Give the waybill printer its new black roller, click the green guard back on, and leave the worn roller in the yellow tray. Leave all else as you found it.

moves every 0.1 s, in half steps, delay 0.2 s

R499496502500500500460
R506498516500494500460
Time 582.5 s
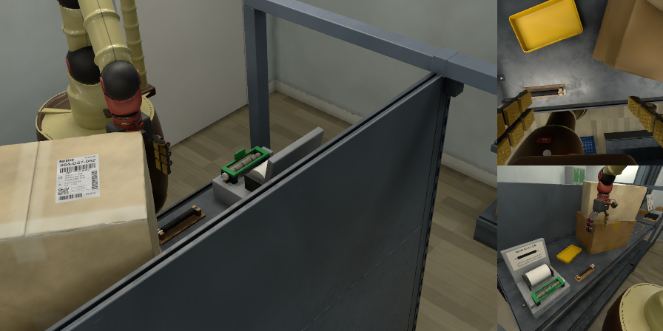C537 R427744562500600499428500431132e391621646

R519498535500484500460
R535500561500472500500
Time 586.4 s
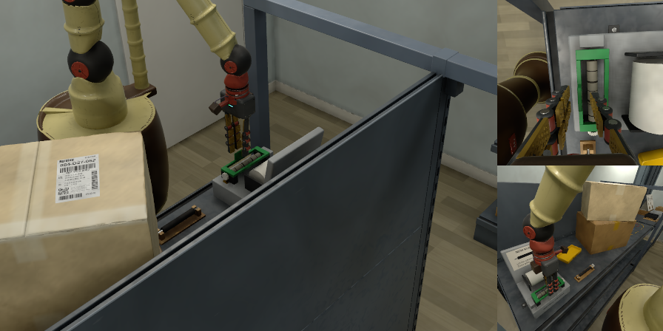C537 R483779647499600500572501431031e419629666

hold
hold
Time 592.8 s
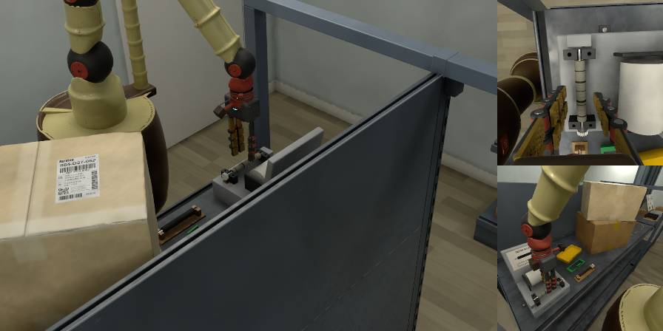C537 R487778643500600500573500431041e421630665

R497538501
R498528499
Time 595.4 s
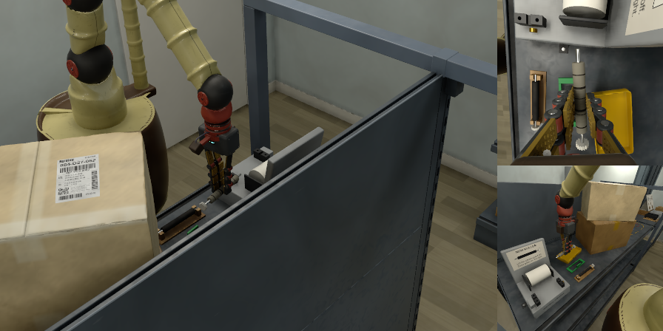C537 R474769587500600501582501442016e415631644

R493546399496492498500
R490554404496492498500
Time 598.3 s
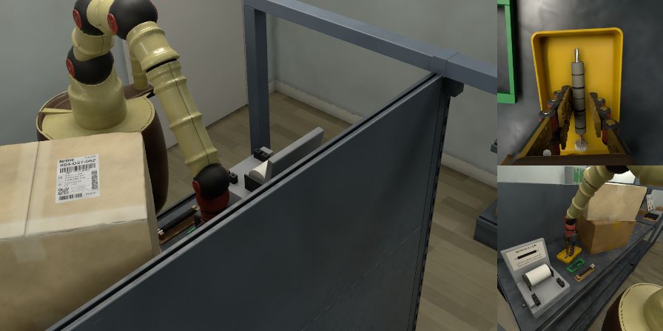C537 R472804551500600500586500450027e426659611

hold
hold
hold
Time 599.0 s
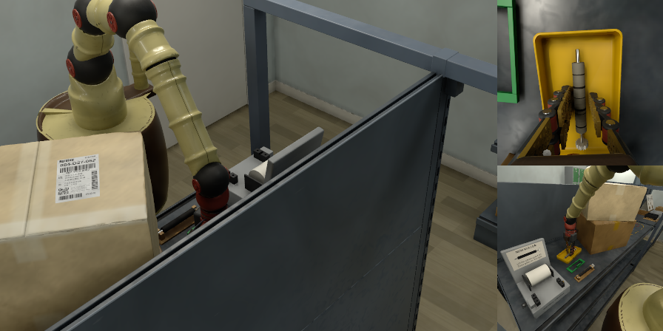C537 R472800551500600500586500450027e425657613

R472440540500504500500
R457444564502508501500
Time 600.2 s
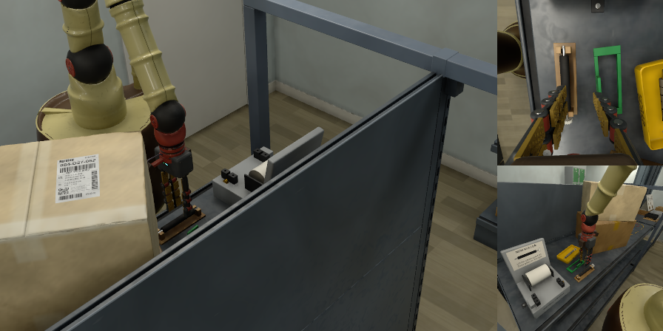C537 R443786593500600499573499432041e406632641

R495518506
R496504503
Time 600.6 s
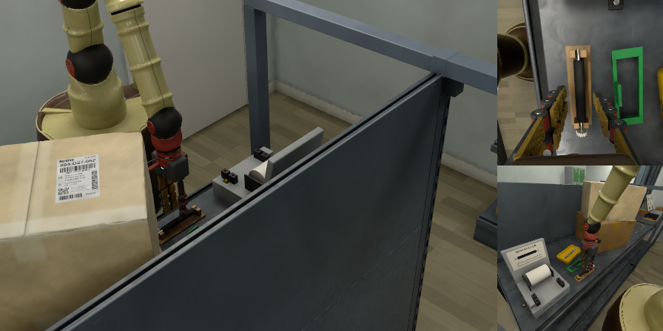C537 R441793597500600500572500431041e407634640

hold
hold
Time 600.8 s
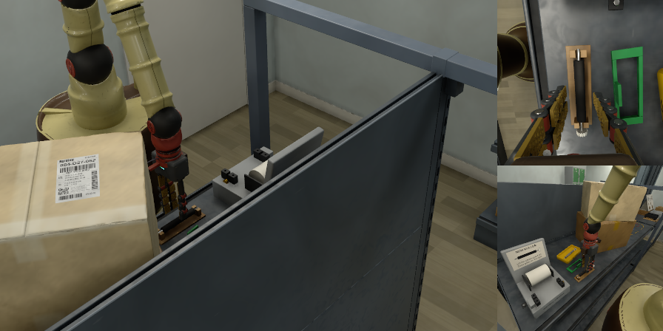C537 R441793597500600500572500431041e407634640

R500512500
R499526502
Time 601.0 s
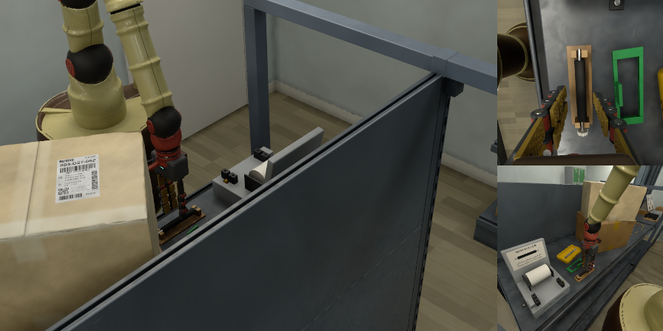C537 R440792598500600500572500431041e407634641

R499530502
R497526501501502498460
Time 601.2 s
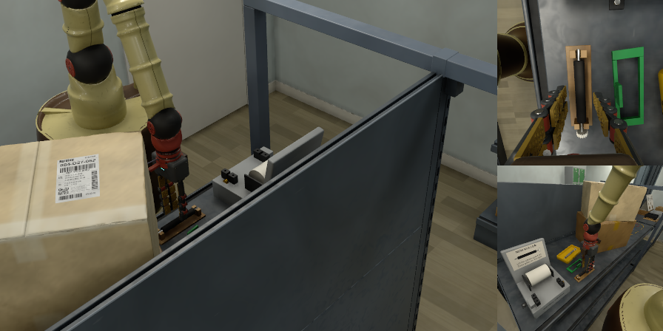C537 R441794598500600500572500431041e407634640

R496524503
R495518502500500500500
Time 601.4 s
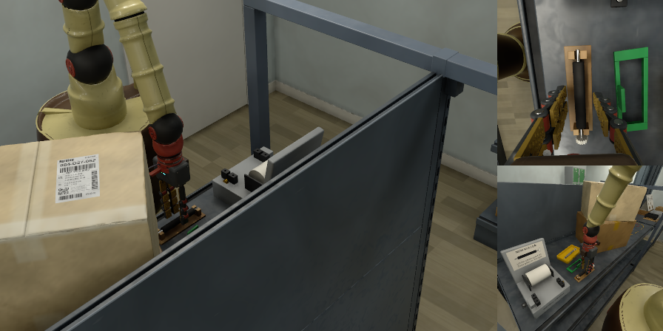C537 R441798597500600500572500431041e409636638

R497508501
hold
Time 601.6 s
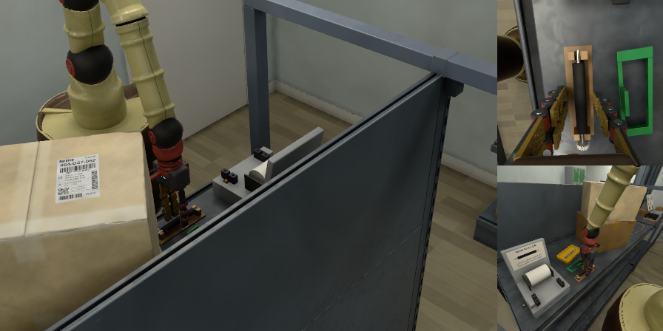C537 R441801598500600501572500430038e410638636

hold
R497498501
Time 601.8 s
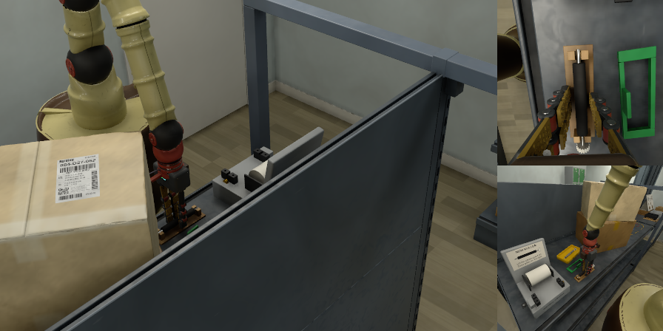C537 R441802598500600500572500431019e411639635

hold
hold
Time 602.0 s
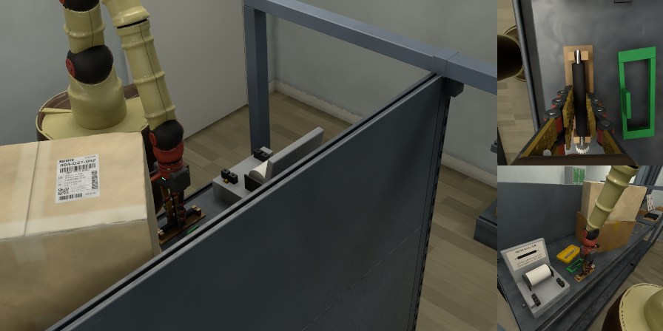C537 R441801598500600500572500431017e411639635

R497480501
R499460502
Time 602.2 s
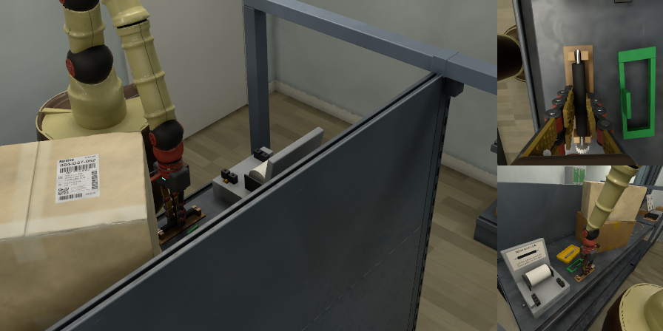C537 R441802598500600500572500431017e411639635

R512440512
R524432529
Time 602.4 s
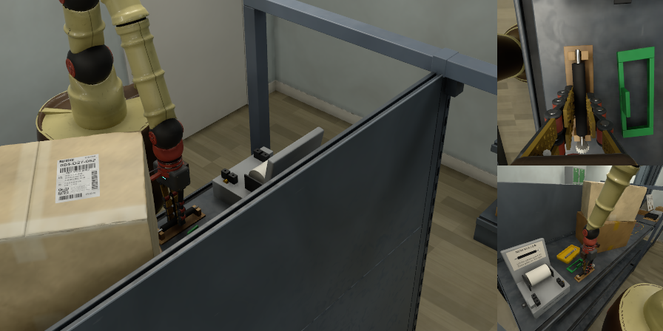C537 R441799598500600500572500431016e410638636

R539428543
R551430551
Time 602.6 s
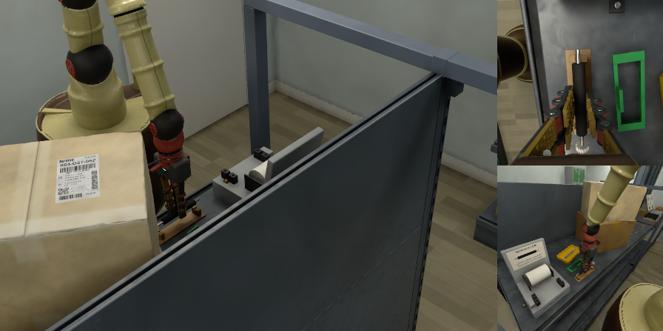C537 R442793599500600500572500431017e408635640

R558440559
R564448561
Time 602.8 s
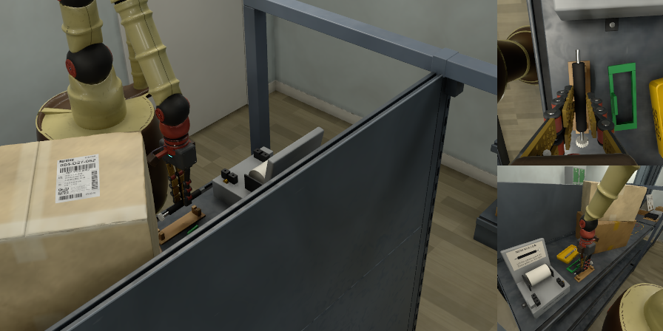C537 R449784606500600499572500431016e406629649

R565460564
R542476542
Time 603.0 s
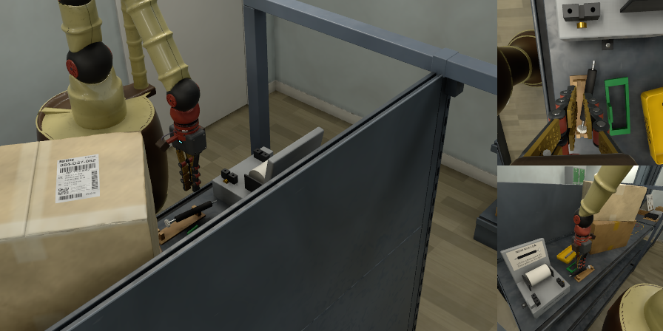C537 R454780611500600499572500431005e406628652

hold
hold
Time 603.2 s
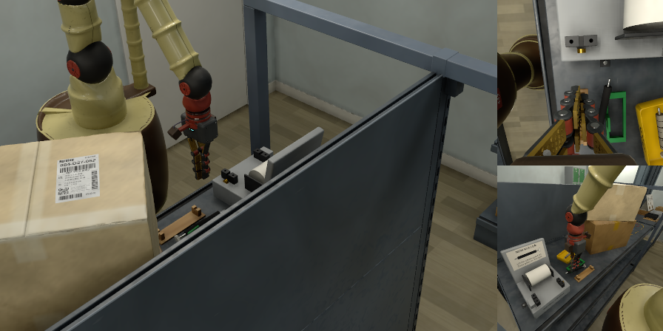C537 R461776618499600499572500431000e407626657

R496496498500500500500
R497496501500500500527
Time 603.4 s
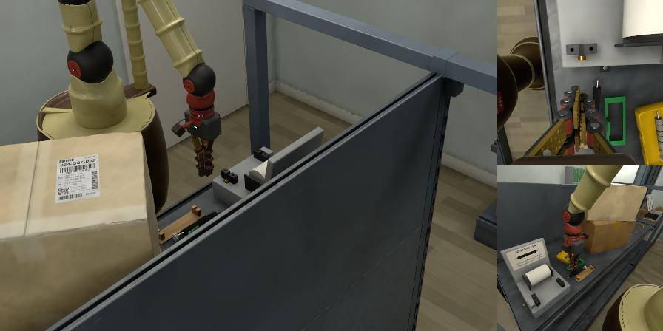C537 R461776618500600500572500431000e407626657

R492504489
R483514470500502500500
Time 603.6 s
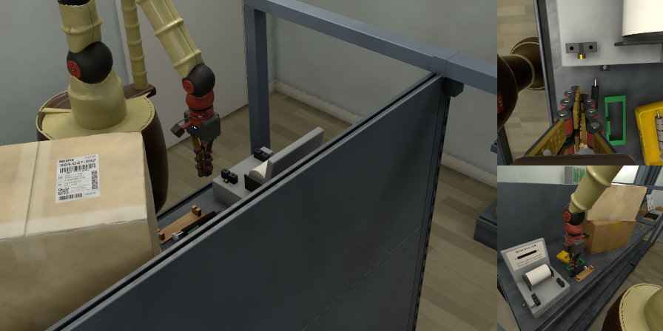C537 R461776618499600500572500431000e407626657

R473528445500504500500
R464540427501506498500
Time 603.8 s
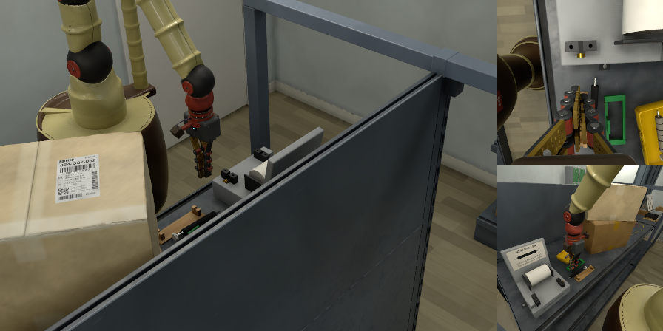C537 R461777616499600500572500431000e407626657

R463552425501506498500
R466558435498506499500
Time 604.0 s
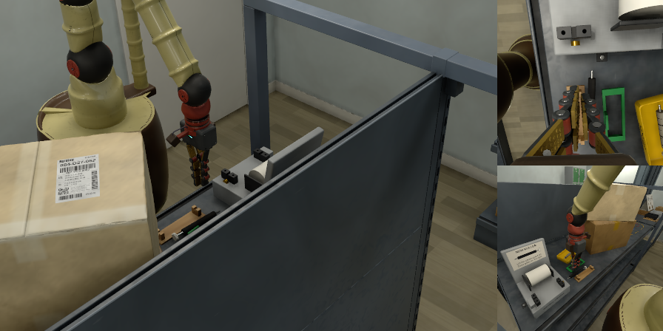C537 R458780610499600500571501429005e408628653

R477554456
R485542480
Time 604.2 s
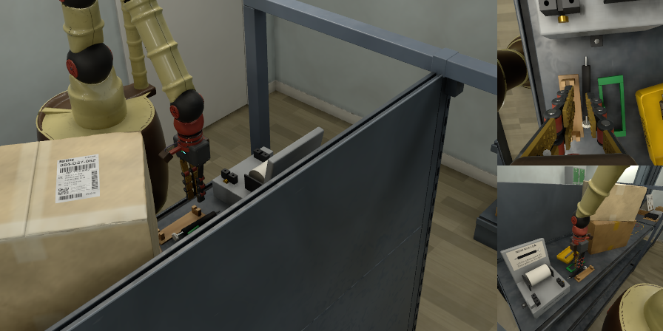C537 R454786601500600501569501428022e410631646

R493524492
hold
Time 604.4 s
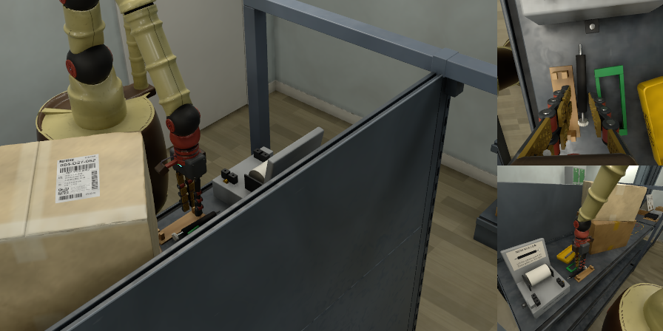C537 R452792597500600501568501427027e412635641

R497498501
hold
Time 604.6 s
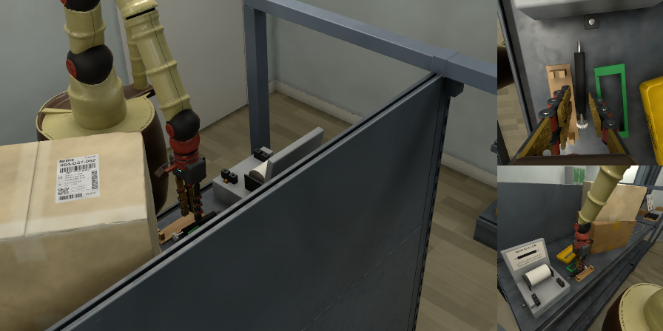C537 R452794597500600500568500427027e413637639

R497498501500502500500
hold
